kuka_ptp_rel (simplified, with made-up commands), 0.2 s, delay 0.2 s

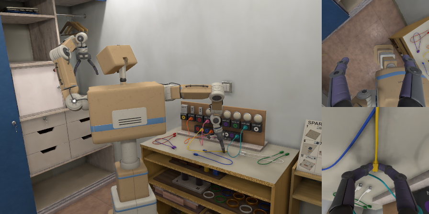R joints 83 121 -129 102 -45 -19 89, -4 -658 16, -9 -22 -97, 93 -37 0, 7, tips 0 -12 145, 0 12 146. L joints 161 13 -147 66 79 115 13, 333 197 588, 15 -1 -99, 0 -100 0, 126, tips 0 75 146, 0 -74 147. Torso joints 585. Base. Camera -1449 216 741, 93 -28 -23, -30 -95 -5

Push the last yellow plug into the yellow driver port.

R: PTP_REL {A1 -1.69, A2 2.48, A3 5.65, A4 2.56, A5 -4.33, A6 0.17, A7 0.21}
R: GRIP(0.0)
L: PTP_REL {A1 0.04, A2 0.03, A3 -0.04, A4 0.06, A5 0.07, A6 -0.02, A7 0.04}
